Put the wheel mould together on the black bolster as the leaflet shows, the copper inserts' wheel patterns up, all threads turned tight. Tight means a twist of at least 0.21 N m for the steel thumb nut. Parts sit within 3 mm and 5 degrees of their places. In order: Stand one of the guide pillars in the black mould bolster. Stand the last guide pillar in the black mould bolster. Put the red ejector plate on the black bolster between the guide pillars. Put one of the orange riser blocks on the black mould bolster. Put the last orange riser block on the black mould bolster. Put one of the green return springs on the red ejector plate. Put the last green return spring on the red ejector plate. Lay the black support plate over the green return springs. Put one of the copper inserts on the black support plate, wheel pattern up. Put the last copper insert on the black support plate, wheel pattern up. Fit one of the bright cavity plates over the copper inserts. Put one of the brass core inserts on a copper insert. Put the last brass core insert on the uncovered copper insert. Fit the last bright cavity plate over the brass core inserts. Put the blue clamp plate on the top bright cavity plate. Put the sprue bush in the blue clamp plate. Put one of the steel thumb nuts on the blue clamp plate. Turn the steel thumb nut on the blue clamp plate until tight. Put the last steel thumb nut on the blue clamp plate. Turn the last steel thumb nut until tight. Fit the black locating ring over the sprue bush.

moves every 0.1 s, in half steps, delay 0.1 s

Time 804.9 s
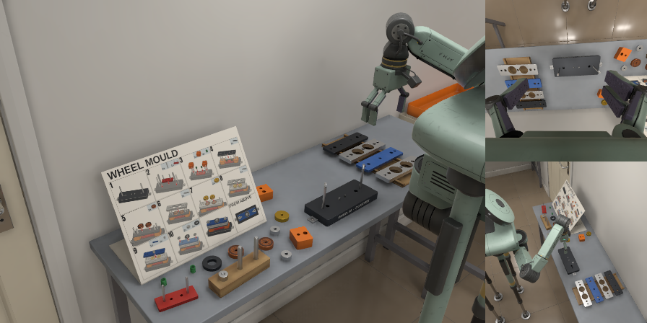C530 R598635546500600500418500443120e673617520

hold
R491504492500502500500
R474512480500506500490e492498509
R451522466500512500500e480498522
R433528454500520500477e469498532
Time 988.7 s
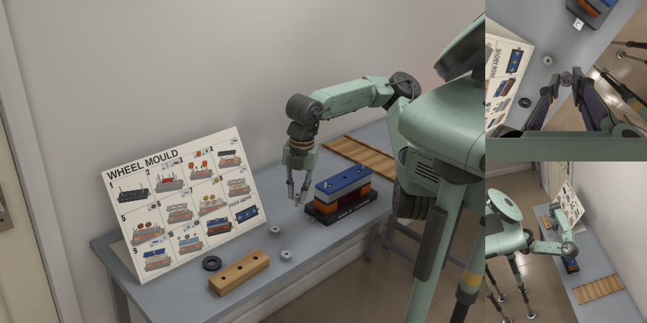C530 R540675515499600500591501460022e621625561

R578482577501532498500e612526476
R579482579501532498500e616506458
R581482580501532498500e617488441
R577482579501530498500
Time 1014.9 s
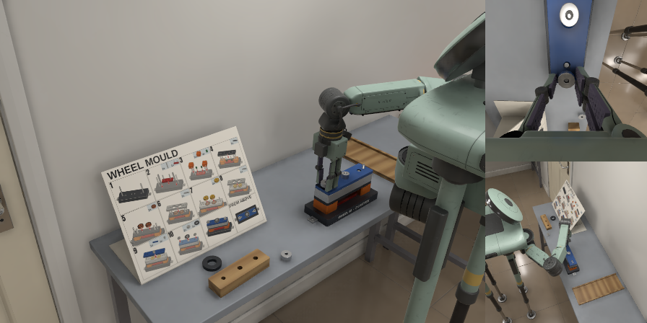C530 R560683538500600500564500423038e650621547

R500500500500404500500
R500500500500382500500e491566531
R500500500500376500500
R498500499500376500500
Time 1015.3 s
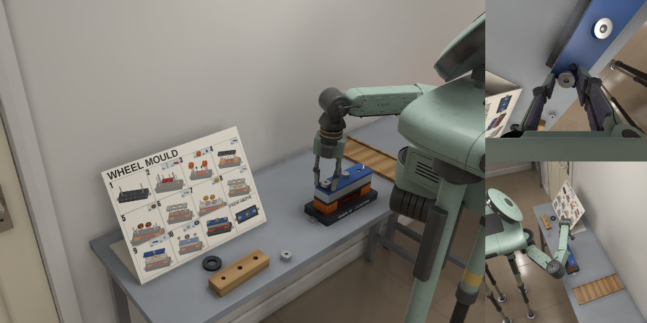C530 R560683538500600500599500488038e649633553

R498500499500374500500e492528514
R500502500502376501500e499504502
R503502499502376501500e498502499
R501500498500374500500e500500500
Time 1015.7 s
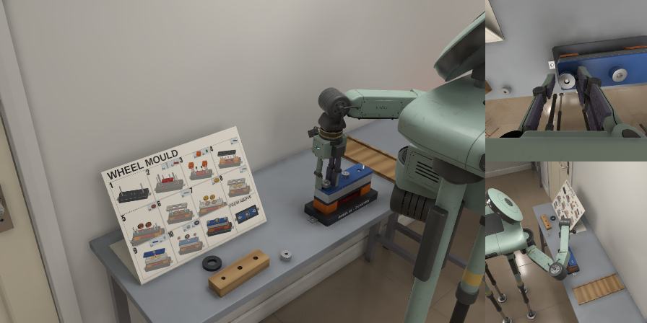C530 R560683538500600500578500562038e648636554

R500500500500376500500e497504501
R500500500500374500500e500500500
R502500501500374500500e502494496
R502500501500376500500e498500499
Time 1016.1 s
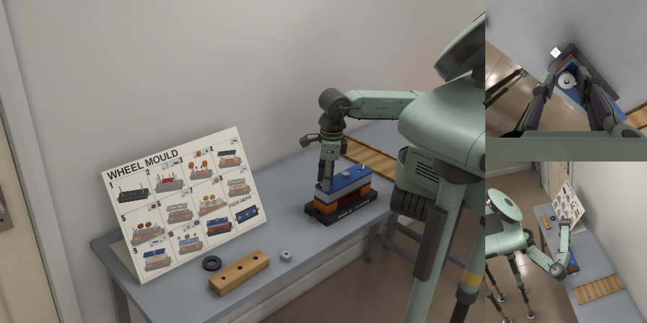C530 R560683538500600500489500599038e648637554

R500500500500376500500e503496499
R500500500500376500500e497506503
R500500500500374500500e500498500
R500500500500374500500e502502501
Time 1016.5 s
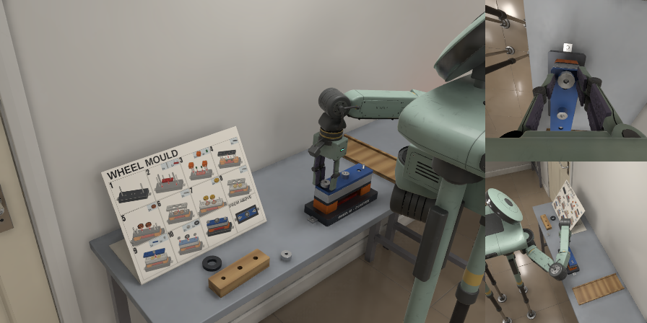C530 R560683538500600500415500553038e648637555

R500500500500378500500e500498500
R500500500500374500500e501494498
R500500500500374500500e500500500
R501500503500376500500e500502500
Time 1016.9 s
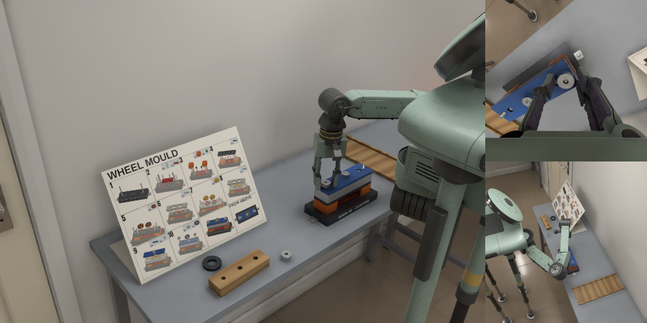C530 R560683538500600500402500478038e648636554

R499500502500378500500e502500501
R500500500500376500500e498506504
R500500500500382500486
R500500500500424500500
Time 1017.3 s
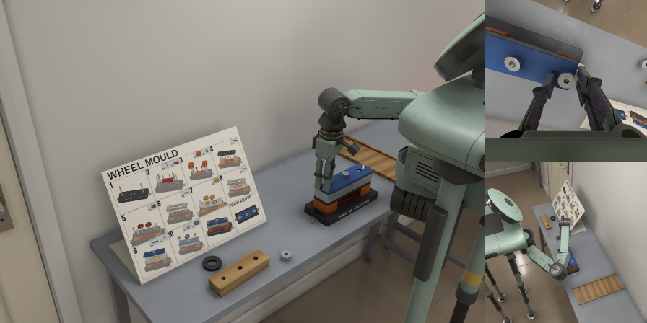C530 R560683538500600500454500411038e648637555

R500500500500468500500
hold
hold
R500500500500550500500e505470489
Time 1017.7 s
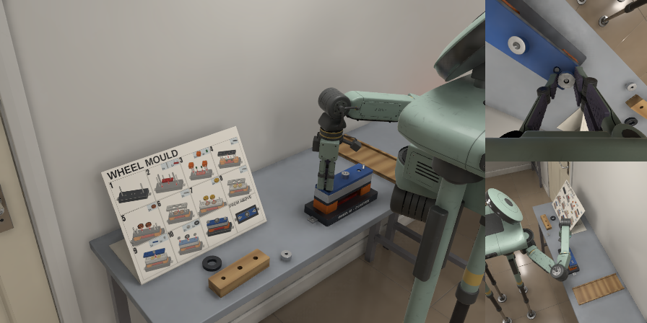C530 R560683538500600500477500403028e646642556

R500500500500600500494
R500500500500624500500
R500500500500624500500e513432471
R498500499500624500500
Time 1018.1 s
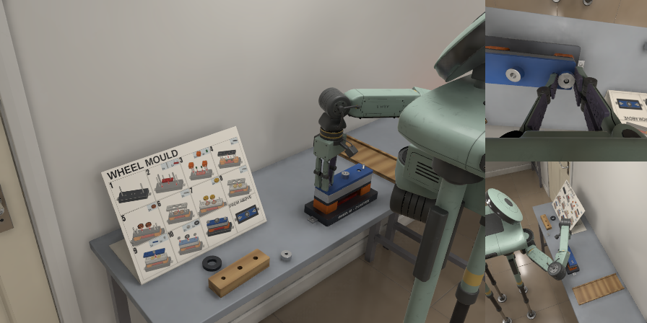C530 R560683538500600500415500448028e649630552

R498500499500624500500e503462482
R498500499500626500500e500478489
R498500499500624500500e499492497
R498500499500624500500e497502503
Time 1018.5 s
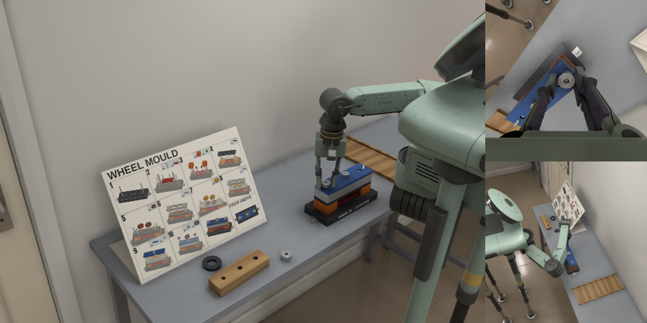C530 R560683538500600500406500534028e650624548

R498500499500624500500e497504503
R498500499500624500500e497500501
R498500499500622500500e498506504
R498500499500626500500e498508506
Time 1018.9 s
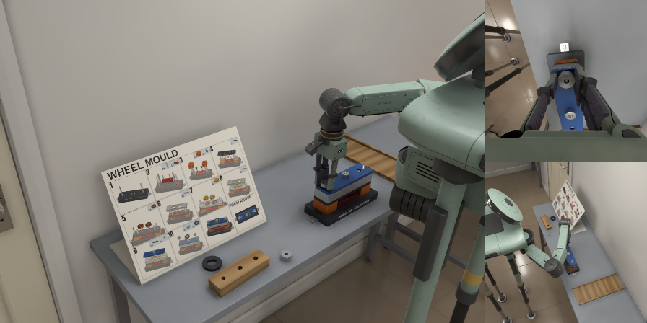C530 R560683538500600500466500594028e650624549

R498500499500626500500e497500501
R498500499500626500500e500498500
R498500499500622500500e500498500
R498500499500626500500e500498500
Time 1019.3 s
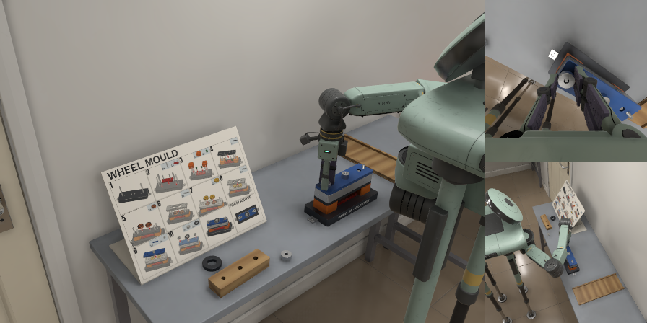C530 R560683538500600500543500590028e650624549

R498500499500624500500e500506504
R497500501500624500500e500506504
R500500500500622500500e501496498
R500500500500622500500e501498498
